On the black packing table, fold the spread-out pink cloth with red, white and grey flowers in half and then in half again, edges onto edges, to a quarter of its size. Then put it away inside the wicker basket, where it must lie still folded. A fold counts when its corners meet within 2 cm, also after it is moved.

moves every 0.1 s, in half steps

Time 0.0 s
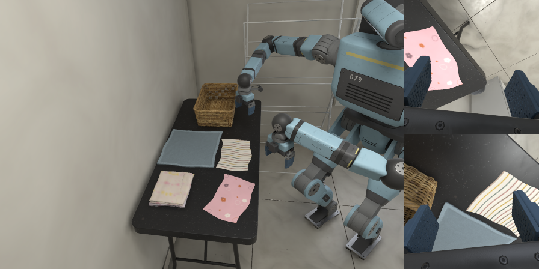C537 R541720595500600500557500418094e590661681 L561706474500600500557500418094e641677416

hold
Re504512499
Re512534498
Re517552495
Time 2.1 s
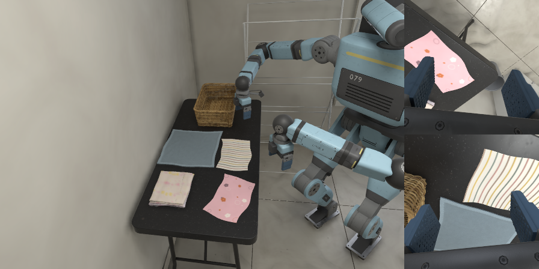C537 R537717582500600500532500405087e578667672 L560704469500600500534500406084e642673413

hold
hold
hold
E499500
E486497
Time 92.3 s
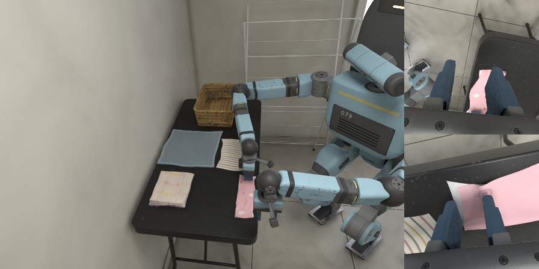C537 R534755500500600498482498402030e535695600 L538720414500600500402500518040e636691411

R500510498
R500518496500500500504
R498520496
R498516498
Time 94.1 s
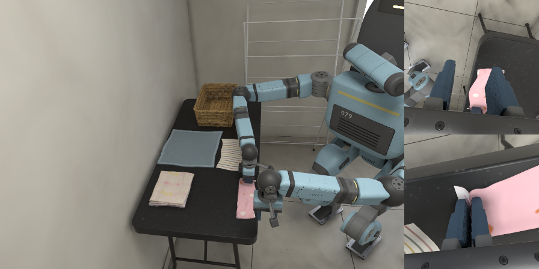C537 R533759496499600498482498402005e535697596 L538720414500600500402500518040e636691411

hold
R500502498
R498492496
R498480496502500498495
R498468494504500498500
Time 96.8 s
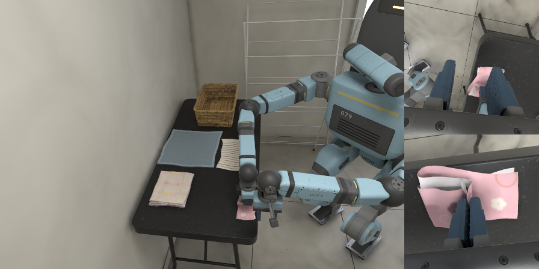C537 R527752457500600500488500401003e541694555 L538720414500600500402500518040e636691411

hold
hold
hold
R499500492500498500500
R497502482500496500500
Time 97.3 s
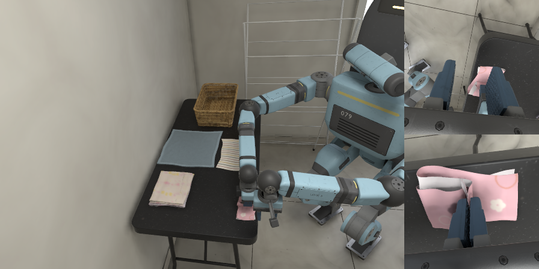C537 R527753456500600500489500401003e542695554 L538720414500600500402500518040e636691411

R498504478500494500500
R498502480500494500500
hold
R498500496
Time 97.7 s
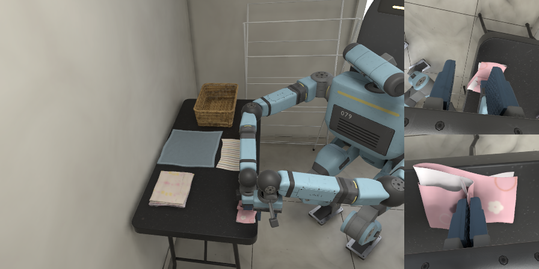C537 R526753452500600500493500400003e544695549 L538720414500600500402500518040e636691411

hold
hold
R498502494500500500513 L510498499
R497506486500500500529 L524494498
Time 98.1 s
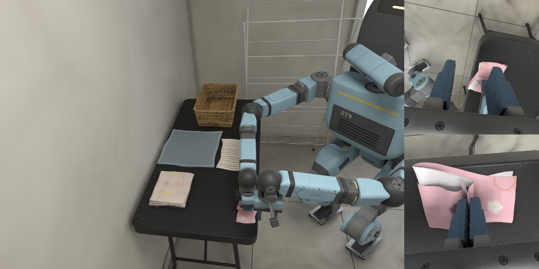C537 R526753451500600500493500400003e544696549 L539720414500600500402500518040e637691410

R498506480498500500500 L538492497
R498504478496500500532 L548490498
R496502476494500502500 L556488498
R496502470494500502500 L564486499e552502448
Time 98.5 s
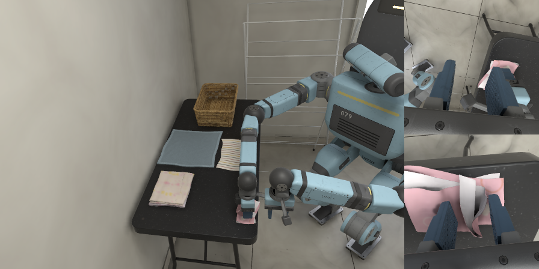C537 R525754446500600497493497400042e546697545 L549717414500600500402500518040e646694401

R496500468494500500500 L572484498e561484443
R496498470494500500500 L570484497500500498500e556482450
R497498482 L544490499e532490472
R498500494498500502500
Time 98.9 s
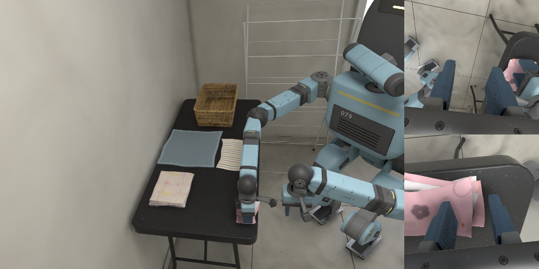C537 R524754440500600494493494400042e549697539 L563714413500600499402500518040e657692391

hold
hold
R497488488498502500500 L538490497e534480475
R494474475496508500504 L574484498e568472453
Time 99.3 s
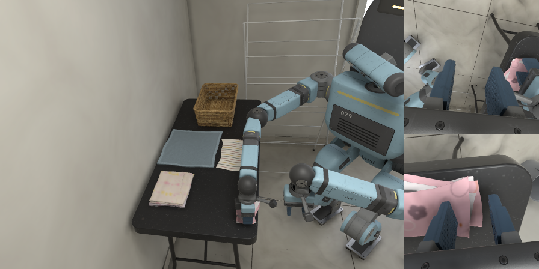C537 R524754439500600493492493401042e550697538 L566714413501600500402501518040e660690388

R496456480500524500500 L587482497
R494452494502540498506e505488490 L576484498e567472461
R492462499502552498500e502480496 L552490498
R496478502502560496503e502478494 L530492500
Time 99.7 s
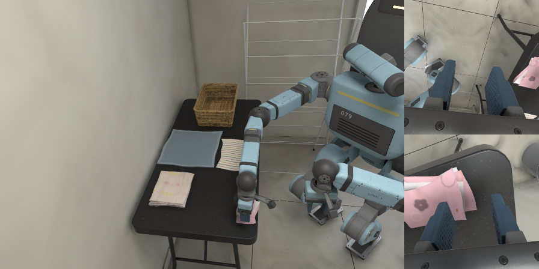C537 R523745436499600493470493405048e551693536 L580711412500600499402500518040e674685380

R496488500502564496500 L516498499
R496494502500566494500 L508498499
R496494502498566494500 L504498500
R496494502498564496505 L504498502
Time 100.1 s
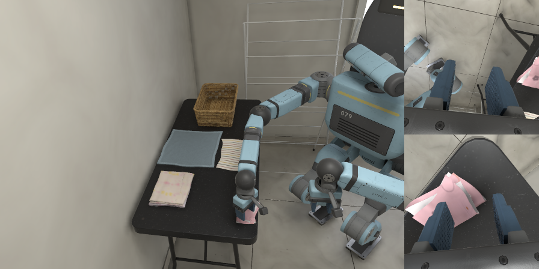C537 R522742437500600495428496431051e551691535 L584710412500600500402501518040e676685379

R496496500498564496500 L504500500
R496496502498566496500 L504500498
R496498502498564496500 L504500500
R496496500496562496504 L504498500
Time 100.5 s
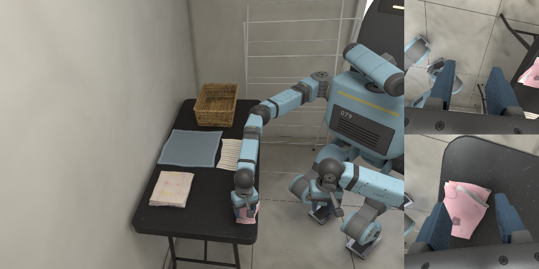C537 R521741437500600493402498480056e551691535 L585710413501600500402501518040e676685379

R498496500496556498500
R498498500498544498500 L502500498
R498500500498524498500 L502500500
R500500500500508500500
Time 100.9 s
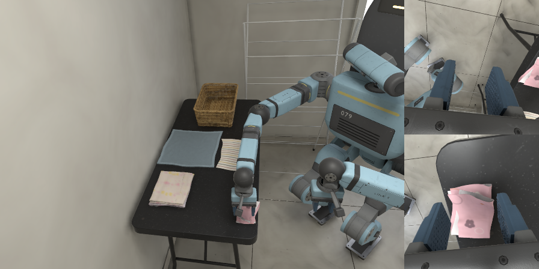C537 R520741437499600491401500512060e550691536 L585709412501600500402501518040e677685379

hold
hold
R500524494498502500477
R499546490496506500467
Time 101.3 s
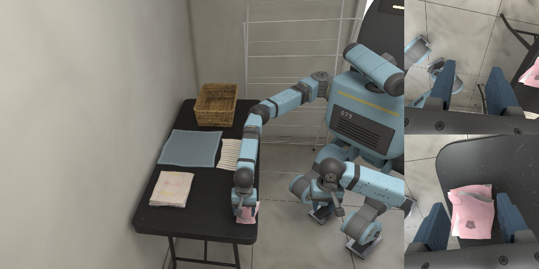C537 R520743436499600491401500514060e551692536 L585709413501600500402501518040e677685379

R499556492498508500500
R498552496
R500542498500502502500
R500532502
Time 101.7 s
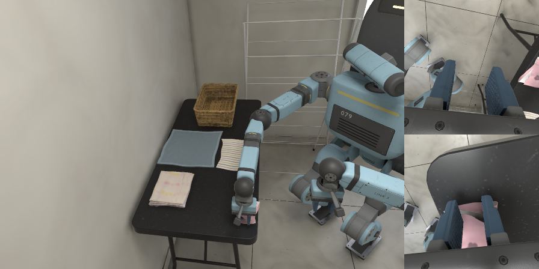C537 R520754435498600490402500518027e552697534 L585709412501600500402501518040e677685379

R500518502
hold
hold
hold
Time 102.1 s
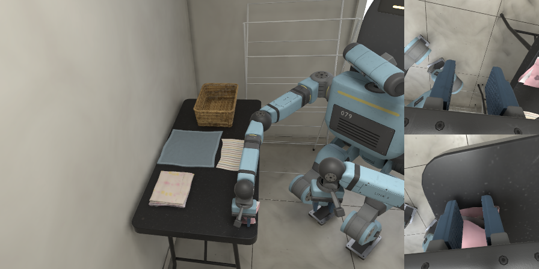C537 R520756435498599490402500518027e552698534 L585709412501600500402501518040e677685379

R502508500498500498500
R504516500498500496500
R504516502
R504512502500500498500
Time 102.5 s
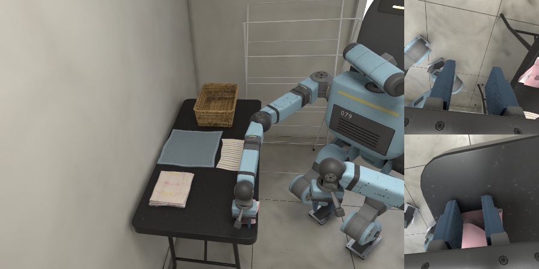C537 R521759436500599489402502518027e552700535 L585709412501600500402501518040e677685379

R502508500
hold
hold
hold
R500506500500500498505
